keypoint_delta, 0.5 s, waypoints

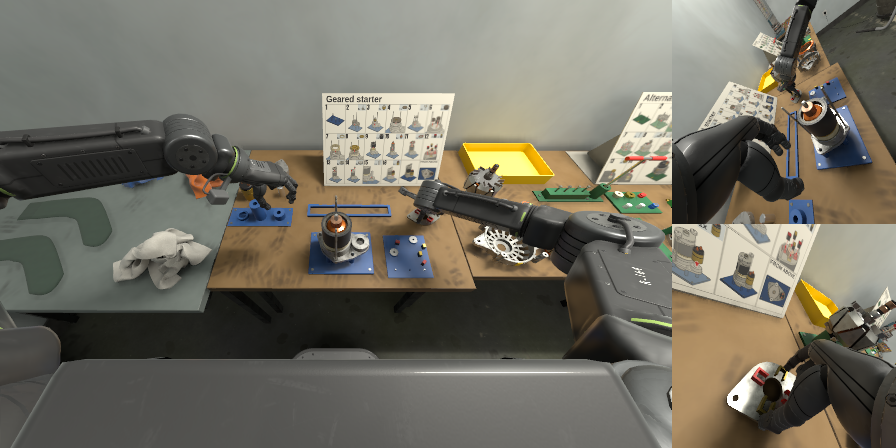R 300 604 442, 0 100 0, 73 0 68, 40, tips 12 2 105, 13 74 105, 6 36 57, -8 34 51, -17 33 47. L -129 390 321, 0 100 0, -89 1 -46, 39, tips 13 -14 104, 20 -65 105, 5 -66 105, -8 -34 56, -18 -33 50. Base. Head 0 56. Camera 624, 0 83 56, 100 0 0

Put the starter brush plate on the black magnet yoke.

R471427487515499505483499494t500516500i501483499m500501497r500501496l500501496 L469517503508499496493499504t500500500i500500500m500500500r500500499l501500500 B500500500 E500499
